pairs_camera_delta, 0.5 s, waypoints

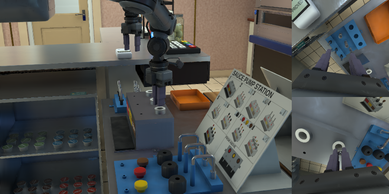R 48 18 1251, 2 95 31, 63 23 -75, 13. L -68 -242 1688, 1 95 31, 81 17 -56, 55. Base. Camera 561, -2 -95 -31

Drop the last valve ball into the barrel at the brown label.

R: position x=+3 y=+10 z=+10 rotation rx=+0.0 ry=+0.1 rz=-0.4 grip=-3 | L: position x=-1 y=+1 z=+0 rotation rx=+0.3 ry=-0.1 rz=-0.3 | base forward=+0 left=+0 turn_left=+0.0
